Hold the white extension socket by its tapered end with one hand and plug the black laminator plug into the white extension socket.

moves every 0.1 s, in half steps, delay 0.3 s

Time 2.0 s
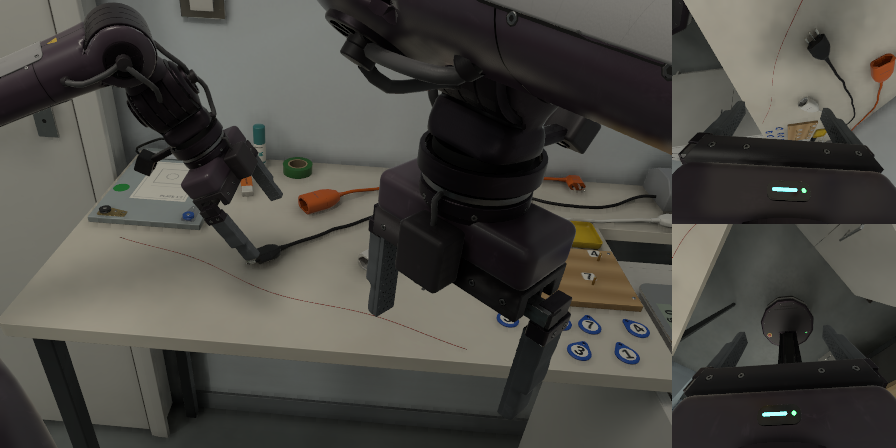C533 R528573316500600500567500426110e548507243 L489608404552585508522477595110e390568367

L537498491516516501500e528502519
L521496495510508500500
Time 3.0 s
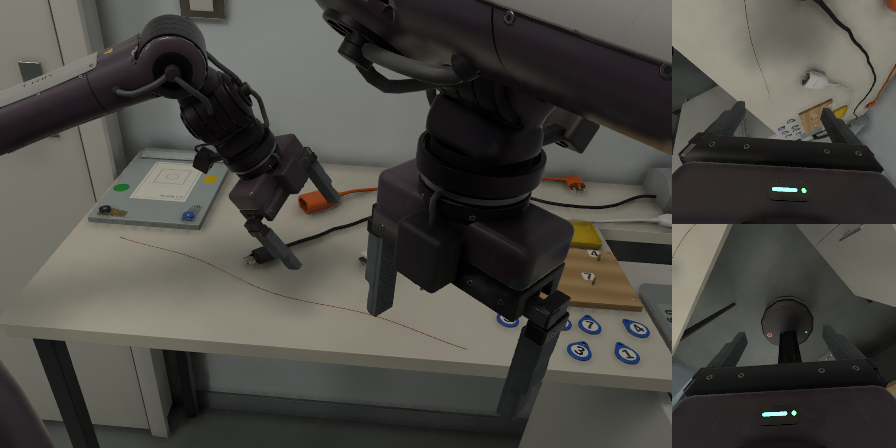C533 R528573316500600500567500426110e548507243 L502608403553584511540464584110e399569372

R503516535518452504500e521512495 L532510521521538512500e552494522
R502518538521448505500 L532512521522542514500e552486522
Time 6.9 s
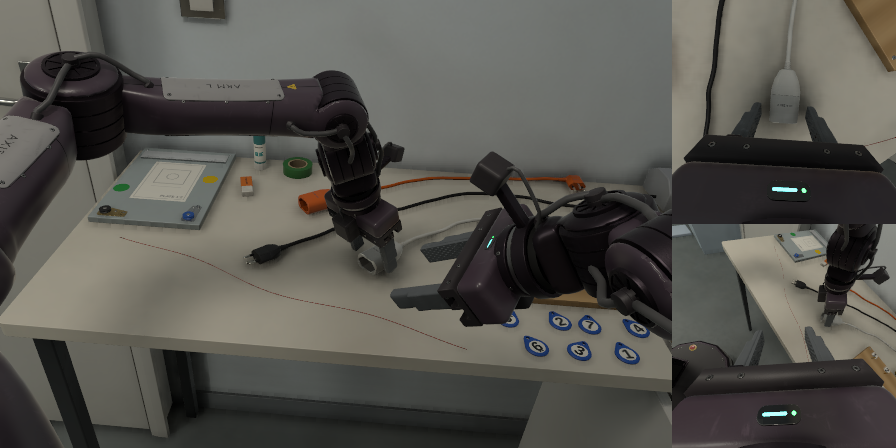C533 R530591361442561555551474582059e574536244 L525634423525594524569500427064e439557380

L499498496500500500460
L498498497500500500460
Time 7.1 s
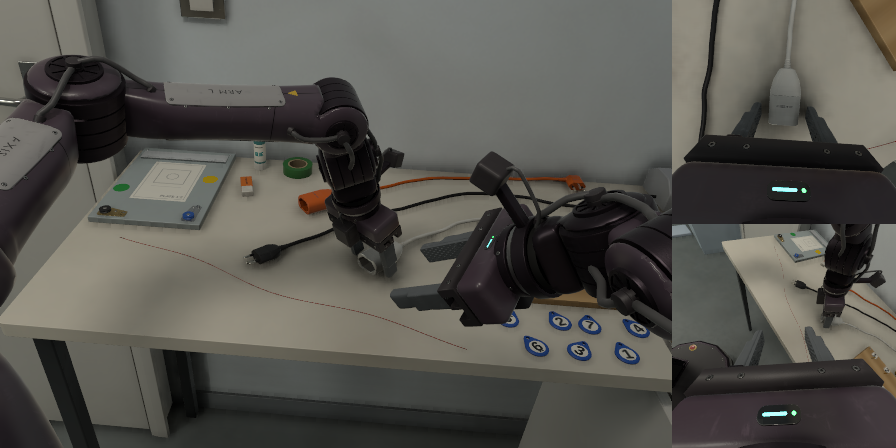C533 R530591361442560555551474582059e574536244 L525635423525594524569500427064e440557380

L499498498500500500460
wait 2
L499498496500500500460
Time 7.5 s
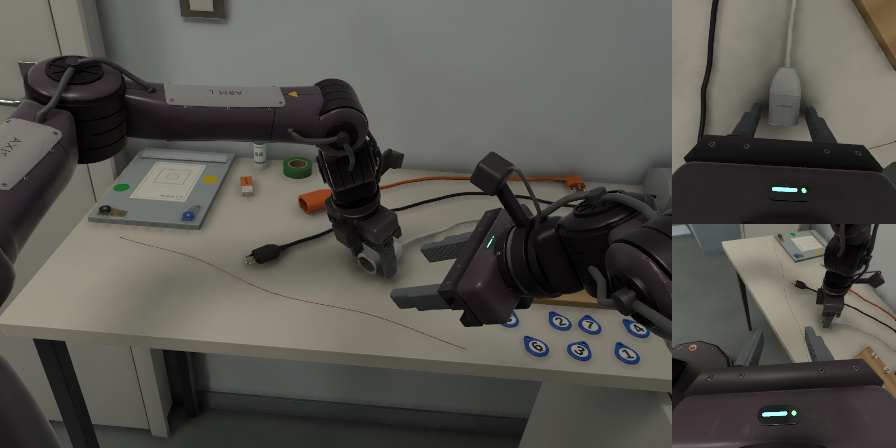C533 R530591361442560555551474582059e574536244 L525635423525594524569500427064e440557380

L499498496500500500460
L499498496500500500490
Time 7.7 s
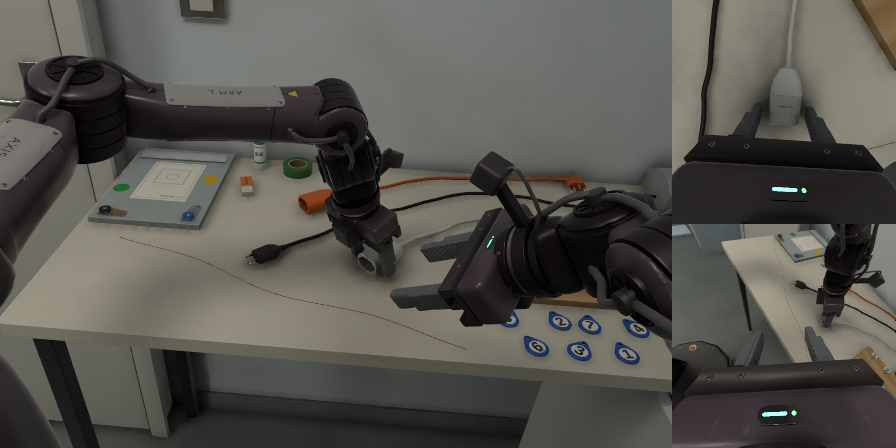C533 R530591361442560555551474582059e574536244 L525635423525594524569500427047e440557380

L500498497500500500490
L499498498500500500490
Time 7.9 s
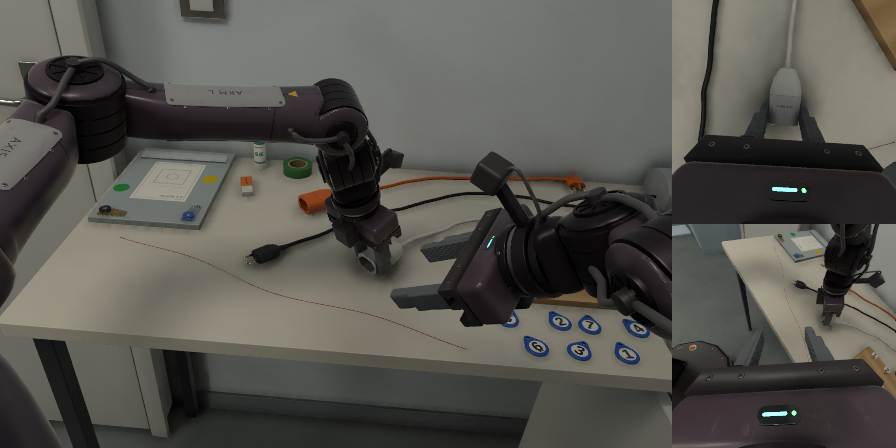C533 R530591361442560555551474582059e574536244 L525635423525594523569500427042e440557380

hold
hold
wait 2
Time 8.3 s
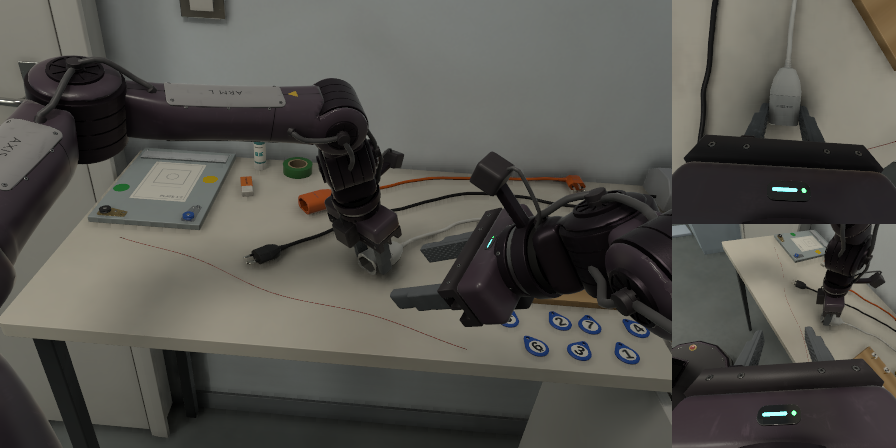C533 R530591361442560555551474582059e574536244 L525635423525594523569500427042e440557380

hold
R505506514514500495500 L500484497
R508514531529498489500 L500468497
R511522544542496487500 L502456496500510500500
R513524552550496484500 L503450493502520499500
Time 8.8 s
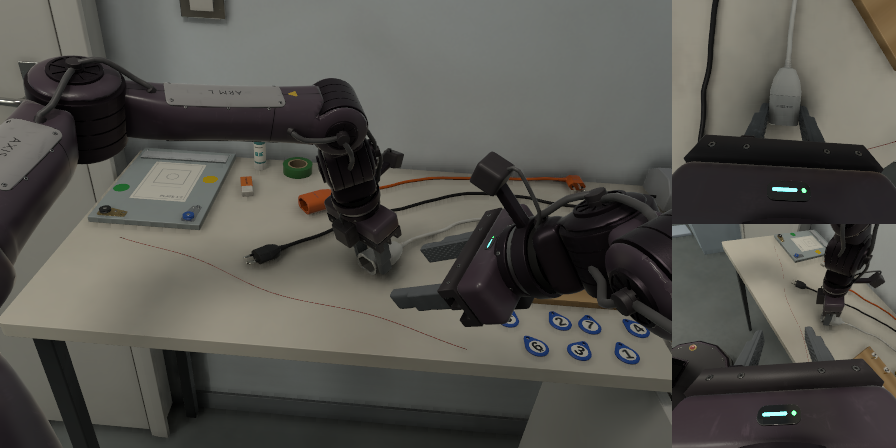C533 R530591361443560556551473582059e574537244 L525635423525594523569500427042e440557380

R512522555553498485500 L503450493502526499500
R511518554554498483500e506558533 L503452493500530500500
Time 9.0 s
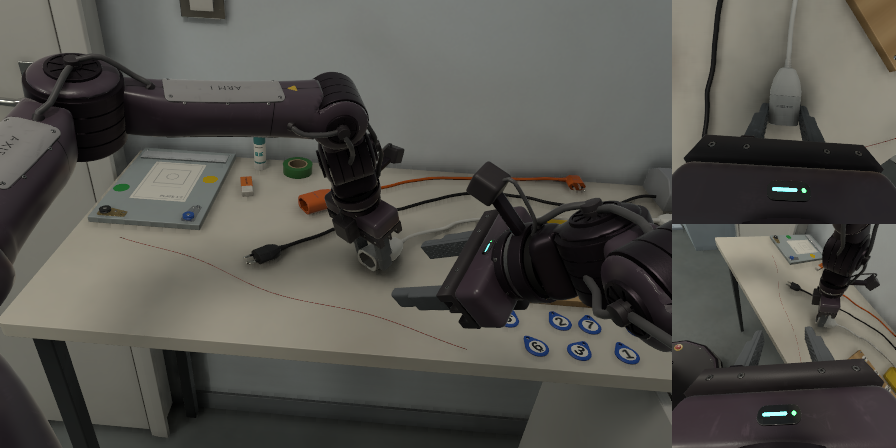C533 R531594366444555562548460578059e576541245 L525631423525594523568500427042e439555380

R510516552556498482500e501560536 L503454493500530500500
R507514551553500482500e496564542 L503456490500530500500
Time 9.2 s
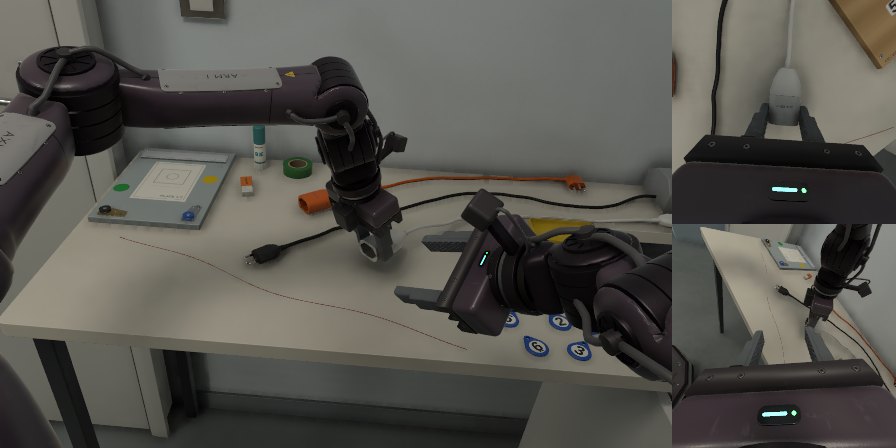C533 R532597373446545571544443569059e577547248 L526626423527594521561500421042e438553380

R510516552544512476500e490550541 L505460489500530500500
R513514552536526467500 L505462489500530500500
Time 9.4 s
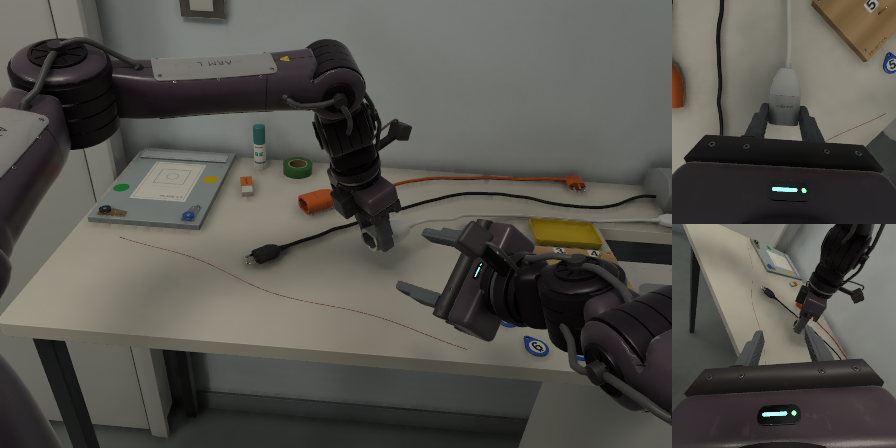C533 R534599380448530580538424553059e577552252 L526620422530594517549500413042e438551379

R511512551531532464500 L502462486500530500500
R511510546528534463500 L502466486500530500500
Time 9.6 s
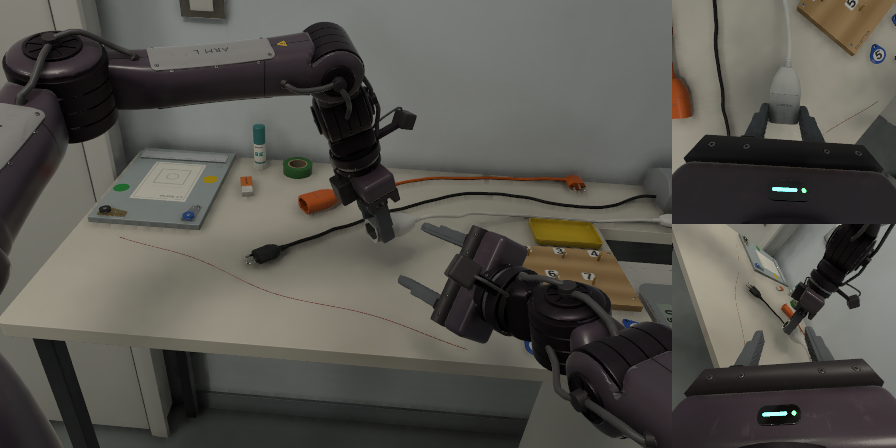C533 R534601385451521584534415541059e576558256 L526617422531594514541500409042e438549379

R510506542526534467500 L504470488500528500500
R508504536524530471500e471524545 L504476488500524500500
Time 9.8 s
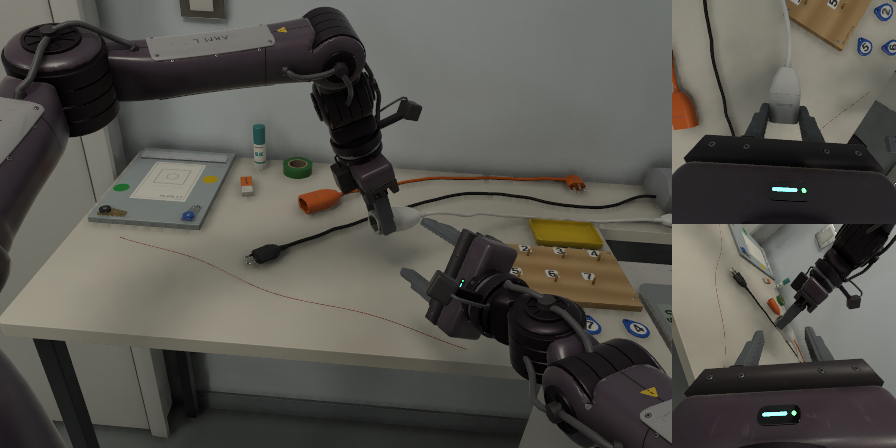C533 R536602391463516591525407527059e574560260 L527613421533594510530500405042e438548379

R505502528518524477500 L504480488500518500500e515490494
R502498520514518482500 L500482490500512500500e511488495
